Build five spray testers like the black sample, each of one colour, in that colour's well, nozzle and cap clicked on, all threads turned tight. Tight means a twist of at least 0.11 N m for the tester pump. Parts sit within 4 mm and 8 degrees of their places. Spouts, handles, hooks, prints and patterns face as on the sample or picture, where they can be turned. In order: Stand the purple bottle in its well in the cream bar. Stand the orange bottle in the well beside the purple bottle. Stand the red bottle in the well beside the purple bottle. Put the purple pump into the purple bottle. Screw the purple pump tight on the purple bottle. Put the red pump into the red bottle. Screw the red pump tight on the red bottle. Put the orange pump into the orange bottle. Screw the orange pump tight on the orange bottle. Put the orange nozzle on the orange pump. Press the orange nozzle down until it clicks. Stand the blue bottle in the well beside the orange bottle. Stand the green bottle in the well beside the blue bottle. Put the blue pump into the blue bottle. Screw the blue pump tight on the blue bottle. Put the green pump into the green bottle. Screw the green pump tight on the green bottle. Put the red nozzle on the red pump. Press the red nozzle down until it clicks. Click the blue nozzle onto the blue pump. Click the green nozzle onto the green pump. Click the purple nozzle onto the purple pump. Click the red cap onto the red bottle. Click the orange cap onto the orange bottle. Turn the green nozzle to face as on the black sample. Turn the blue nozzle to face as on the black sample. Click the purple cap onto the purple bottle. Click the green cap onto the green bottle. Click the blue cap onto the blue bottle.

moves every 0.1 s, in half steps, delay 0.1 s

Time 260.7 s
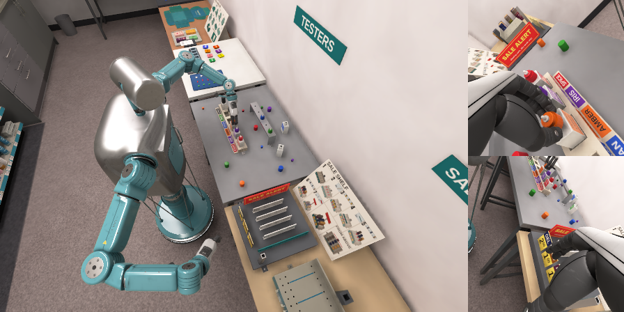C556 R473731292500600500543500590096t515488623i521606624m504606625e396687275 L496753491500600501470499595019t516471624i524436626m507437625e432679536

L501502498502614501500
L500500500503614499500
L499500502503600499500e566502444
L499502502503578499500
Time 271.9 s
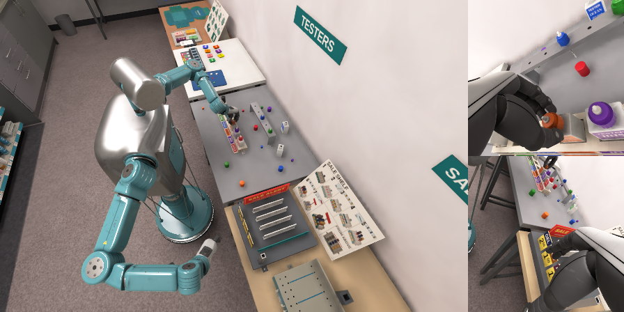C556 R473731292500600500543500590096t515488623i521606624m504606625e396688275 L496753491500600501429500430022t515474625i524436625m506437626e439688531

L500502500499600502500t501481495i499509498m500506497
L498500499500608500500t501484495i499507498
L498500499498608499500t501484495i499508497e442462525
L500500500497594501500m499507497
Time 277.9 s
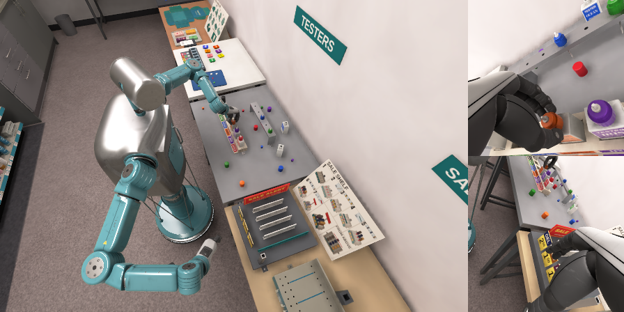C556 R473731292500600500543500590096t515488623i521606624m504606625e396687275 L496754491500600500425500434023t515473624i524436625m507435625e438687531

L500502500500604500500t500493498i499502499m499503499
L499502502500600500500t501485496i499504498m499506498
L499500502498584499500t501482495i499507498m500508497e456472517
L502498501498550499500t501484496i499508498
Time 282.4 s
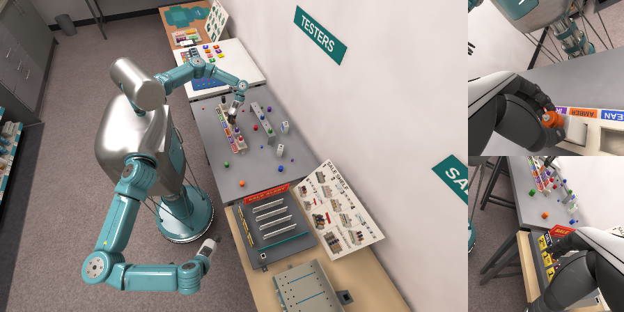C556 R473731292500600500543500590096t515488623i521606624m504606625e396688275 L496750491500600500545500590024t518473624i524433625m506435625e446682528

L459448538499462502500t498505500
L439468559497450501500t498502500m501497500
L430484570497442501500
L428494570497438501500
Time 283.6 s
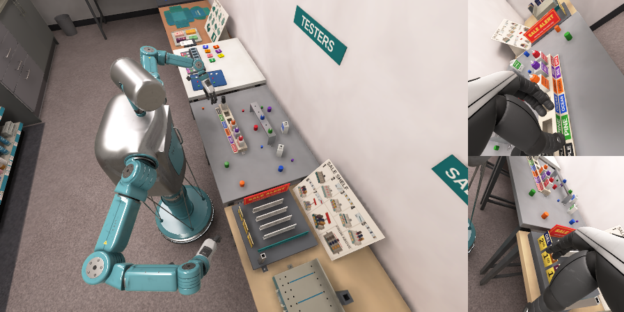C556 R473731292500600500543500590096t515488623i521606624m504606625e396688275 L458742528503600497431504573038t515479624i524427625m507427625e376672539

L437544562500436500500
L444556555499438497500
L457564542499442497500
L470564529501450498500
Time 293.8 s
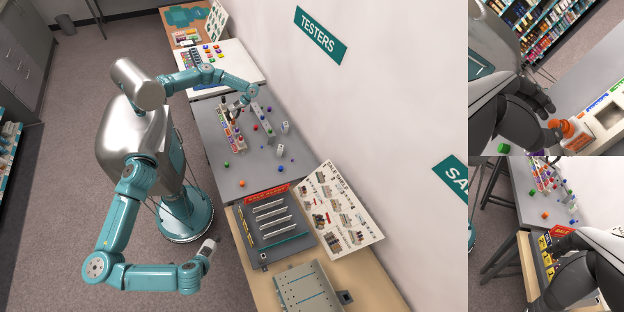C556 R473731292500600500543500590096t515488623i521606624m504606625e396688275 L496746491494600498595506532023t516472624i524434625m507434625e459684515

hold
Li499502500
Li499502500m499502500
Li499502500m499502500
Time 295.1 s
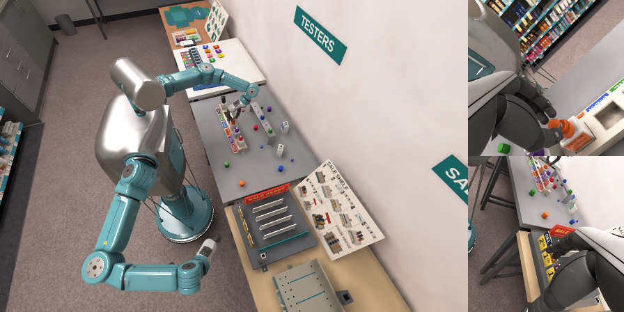C556 R473731292500600500543500590096t515488623i521606624m504606625e396688275 L496745491494600498595506532017t516472624i521441625m504440625e459684515

hold
L498498499
L498498499
L497498501
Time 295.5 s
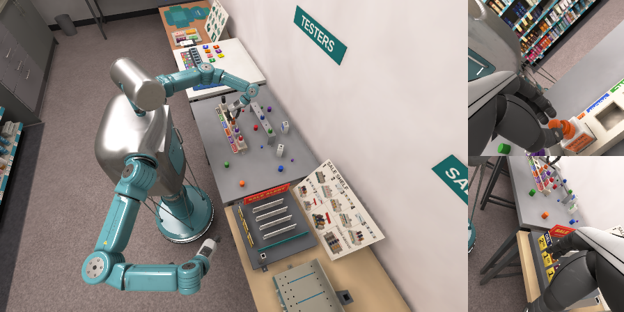C556 R473731292500600500543500590096t515488623i521606624m504606625e396688275 L496745491494600498595506532017t516472624i521441625m504441625e459683515

hold
L498500499
hold
hold
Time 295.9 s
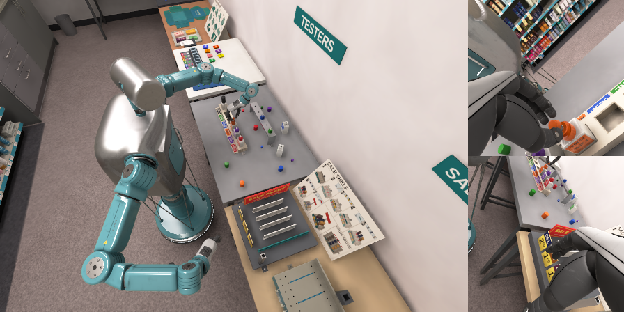C556 R473731292500600500543500590096t515488623i521606624m504606625e396688275 L496745491494600498595506532017t516472624i521441625m504441625e459683515

hold
hold
L498500499
hold
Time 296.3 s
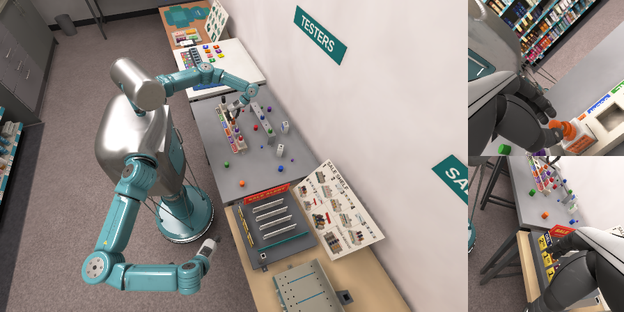C556 R473731292500600500543500590096t515488623i521606624m504606625e396688275 L496745490494600498595506532017t516472624i521441625m504441625e459683515

L497498501
hold
L498500499
hold
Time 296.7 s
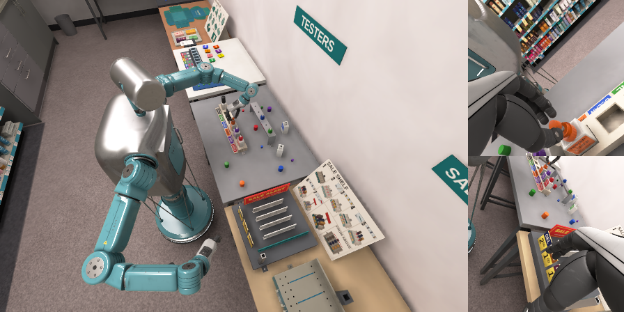C556 R473731292500600500543500590096t515488623i521606624m504606625e396688275 L495745490494600498595506532017t516472624i521441625m504441625e458683516

hold
hold
hold
hold
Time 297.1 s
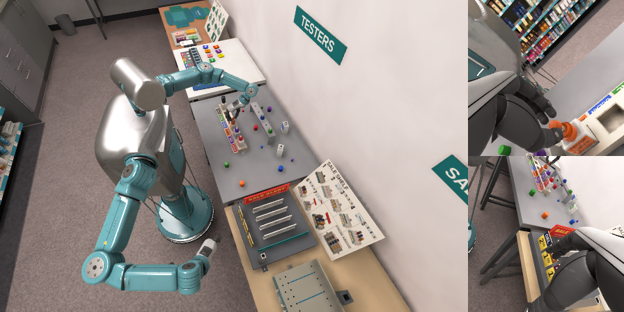C556 R473731292500600500543500590096t515488623i521606624m504606625e396688275 L495745490494600498595506532017t516472624i521441625m504441625e458683516

L500498500
hold
L500498500
hold
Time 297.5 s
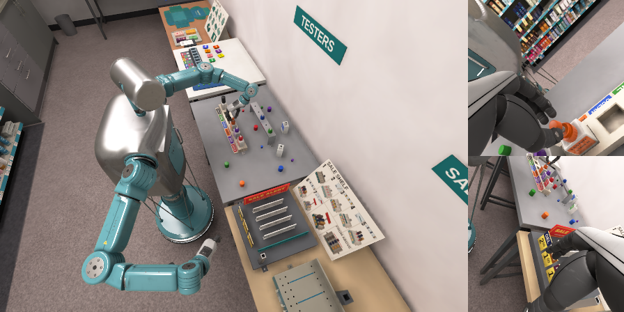C556 R473731292500600500543500590096t515488623i521606624m504606625e396688275 L495745490494600498595506532017t516472624i521441625m504441625e458683516

hold
hold
L500498500
hold
L500498500
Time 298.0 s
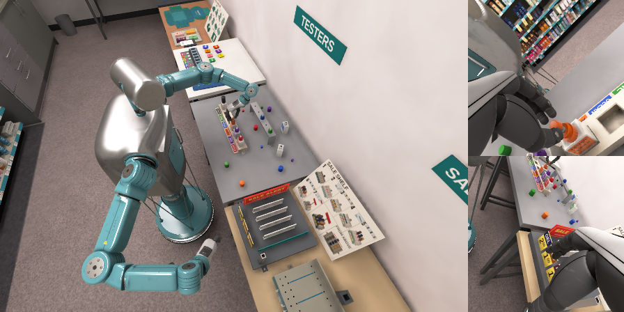C556 R473731292500600500543500590096t515488623i521606624m504606625e396688275 L495744490494600498595506532017t516472624i521441625m504441625e458683516

hold
hold
hold
hold
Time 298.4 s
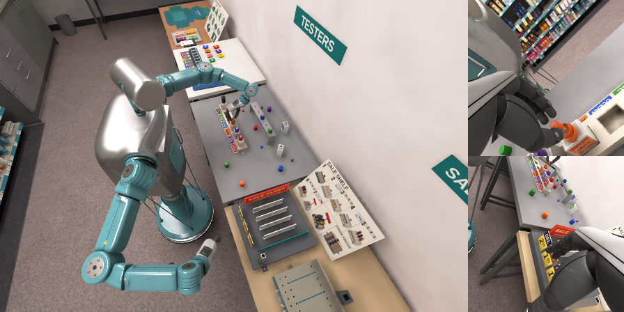C556 R473731292500600500543500590096t515488623i521606624m504606625e396688275 L495744490494600498595506532017t516472624i521441625m504441625e458683516

L502502501
L503502502
L503502502
hold
hold
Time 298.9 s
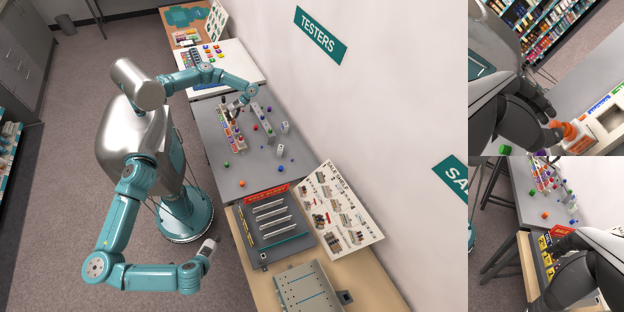C556 R473731292500600500543500590096t515488623i521606624m504606625e396688275 L496744491494600498595506532017t516472624i521441625m504441625e459683515

Li502493500m502493500
Lt500506500i502487500m502488500
Lt500508500i502486500m502486500
hold
hold
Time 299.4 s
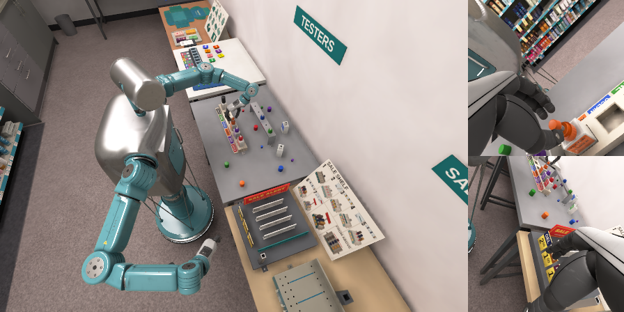C556 R473731292500600500543500590096t515488623i521606624m504606625e396688275 L496744491494600498595506532032t515477624i523430625m506430625e459683515

hold
hold
L500496500
L500492500
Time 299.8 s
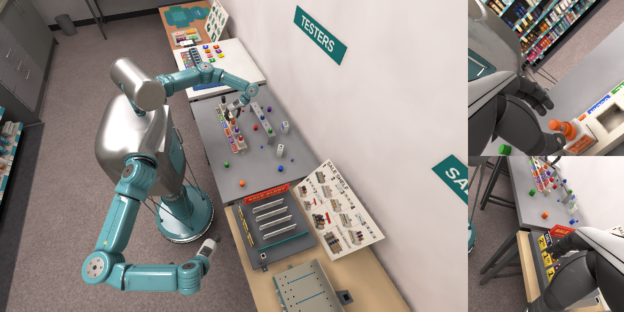C556 R473731292500600500543500590096t515488623i521606624m504606625e396688275 L496744491494600498595506532040t515480624i524426625m507425625e459683515

L500490500
L500490500
hold
hold
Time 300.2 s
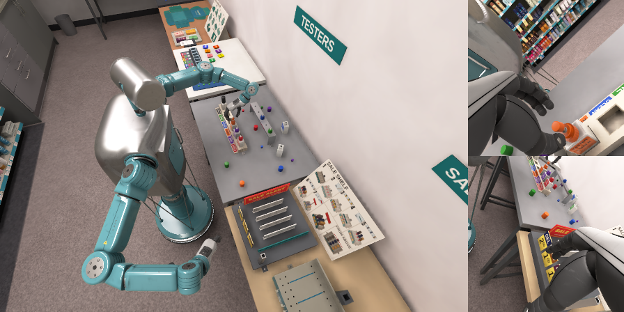C556 R473731292500600500543500590096t515488623i521606624m504606625e396688275 L496742491494600498595506532040t515480624i524426625m507425625e458682516

L500500500
hold
L500500500500498500500
L500498500501488498500
L500496500501476498500
L500494500501462498500
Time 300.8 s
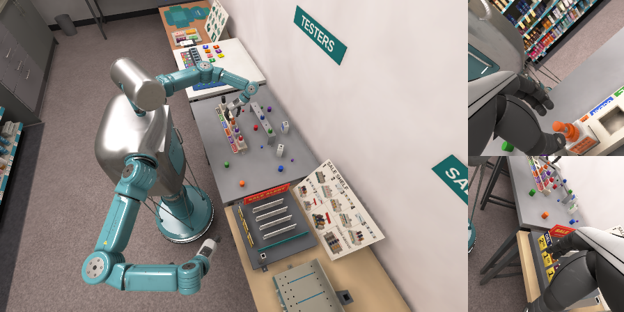C556 R473731292500600500543500590096t515488623i521606624m504606625e396688275 L496742491495600498593505537040t515480624i524426625m507425625e458682516

L500494500501452498500e476494527
L499492502501446498500
L500490500501442498500
L498492499501440498500
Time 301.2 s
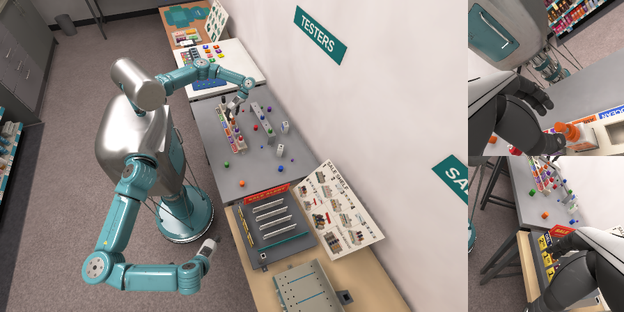C556 R473731292500600500543500590096t515488623i521606624m504606625e396688275 L496740491497600498574504568040t515480624i524426625m507425625e453681522

L498492499502438497500
L500490500502438497500e451488537
L500490500503440499500
L500492500502446501500
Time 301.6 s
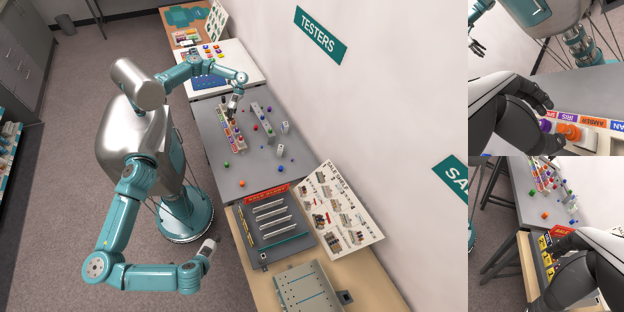C556 R473731292500600500543500590096t515488623i521606624m504606625e396688275 L496738490500600499536501593040t515480624i524426625m507425625e443680530

L500494500500454500500
L502496501501464498500
L502498501501474498500
hold
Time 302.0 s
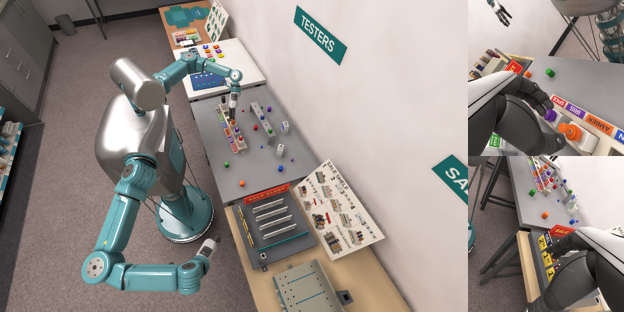C556 R473731292500600500543500590096t515488623i521606624m504606625e396688275 L496737491500600500505500600040t515480624i524426625m507425625e435679535

L500500500500496500500
hold
hold
Li500499500
Lt515493501i501488501m500495501
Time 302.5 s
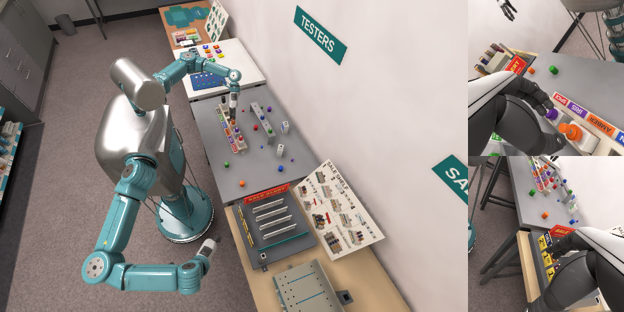C556 R473731292500600500543500590096t515488623i521606624m504606625e396688275 L496737491500600500501500600040t515480624i524426625m507425625e433679535

Lt539475494i502468497m500479503
Lt551454478i503446483m499445495
Lt538438461i502449477m498432479
Lt504436454i501462475m498446475
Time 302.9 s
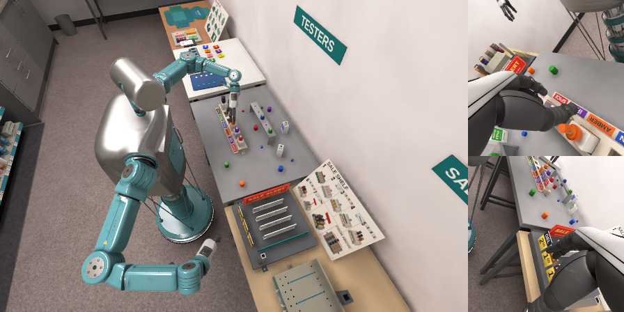C556 R473731292500600500543500590096t515488623i521606624m504606625e396688275 L496737491500600500502500600050t561450614i526384618m506388627e433679535

Lt485455468i500482485
Lt486479485i500493492m499491491
Lt492494496i500497497m500497496
Lt497499500m500498498
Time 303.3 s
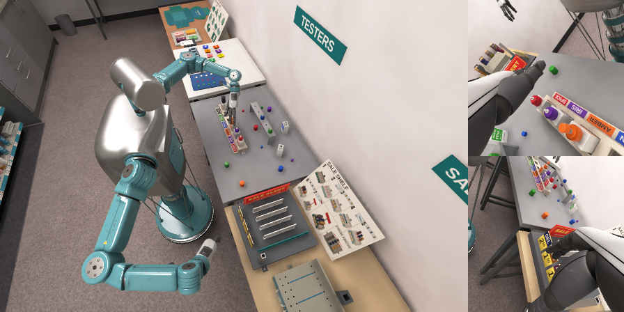C556 R473731292500600500543500590096t515488623i521606624m504606625e396688275 L496737491500600500502500600029t558397575i527358598m504348604e433679535

L496492491493500500500t498499500
L490490478486500500500i500500499
L486512465476502501500i500501500
L485542460468502501500
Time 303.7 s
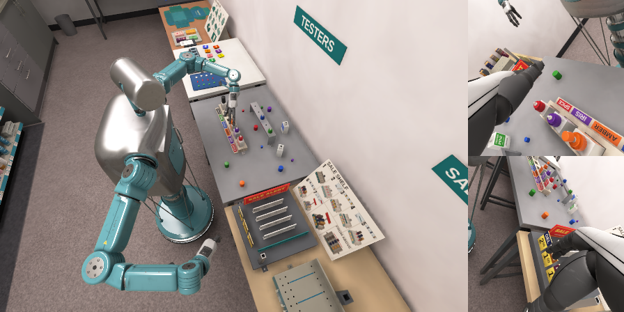C556 R473731292500600500543500590096t515488623i521606624m504606625e396688275 L495736487500600493502507600030t556396574i527356597m505346602e433679536

L489568469464500501500t501500500
L492584483464500501500e507546488
L495584492466500502500
L498574499469500500500
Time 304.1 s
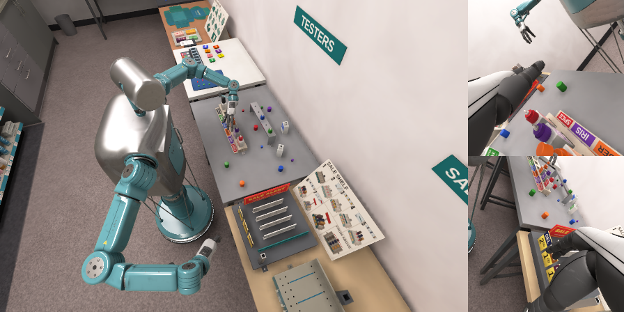C556 R473731292500600500543500590096t515488623i521606624m504606625e396688275 L493749481499596471502529596030t557396574i527357597m505346602e433688534

L499556502477500500500t498499500
L499540502484500499500e506544480
L499526502e501532487
L499518502t501500500e503520492
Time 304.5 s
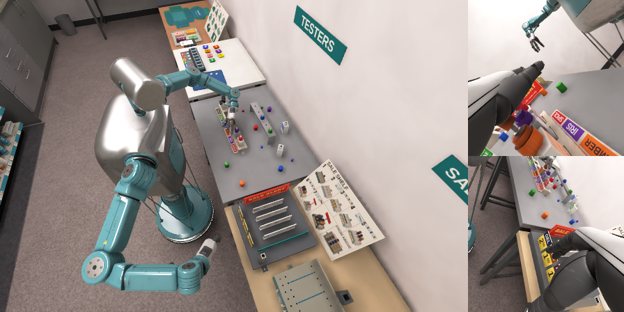C556 R473731292500600500543500590096t515488623i521606624m504606625e396688275 L492762480498588453502547588029t556396574i527357597m505346602e435698530

L500512500e503514495
L501510498e501512494
L502512501t499500500
L501514503
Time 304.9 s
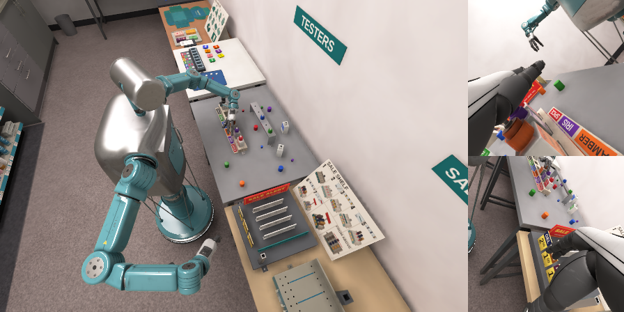C556 R473731292500600500543500590096t515488623i521606624m504606625e396688275 L492764480499588453502547588030t557397574i527357597m505346602e435702528

L500518500
L500522500
L500528500
L497532501
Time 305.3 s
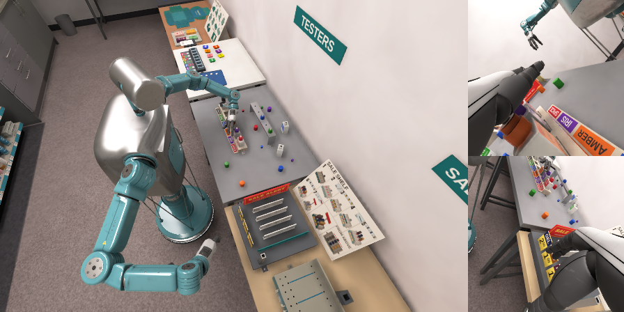C556 R472731292500600500543500590096t515488623i521606624m504606625e396687275 L493766480500589454503546589030t556396574i527357597m505346602e435702527

L496534500t501500500e504526486
L496536500t501500500e503530483
Lt499500500
Lt499500500
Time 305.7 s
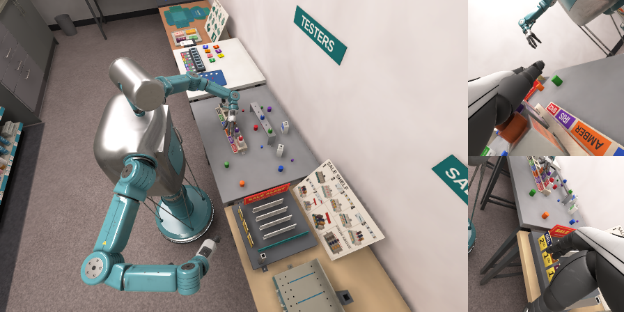C556 R472731292500600500543500590096t515488623i521606624m504606625e396688275 L493767480501589455503545589030t557396574i527357597m505346602e435704527

hold
hold
L496516500
L494504499
L495490497
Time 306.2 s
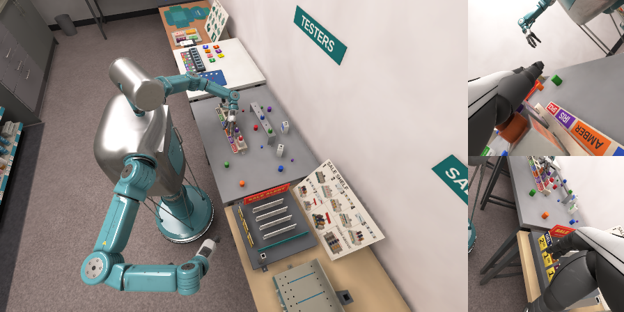C556 R472731292500600500543500590096t515488623i521606624m504606625e396688275 L493767481501589455503545589030t555396574i527357597m505346602e435704527

L497474498
L499458497503500502500
L499448497513500501500
L499434497521500501500
